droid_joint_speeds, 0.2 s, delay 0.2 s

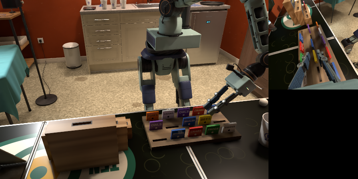R joints -29 62 -8 88 142 -59 144, 519 25 104, -2 -69 -72, -100 3 0, 30. Torso joints 374. Base. Camera 1135 -416 596, -85 15 -50, 18 98 -2

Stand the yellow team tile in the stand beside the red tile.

[0.02, 0.13, -0.02, -0.01, -0.04, 0.15, 0.09, 0.78, 0.000, 0.000, 0.000, 0.00]
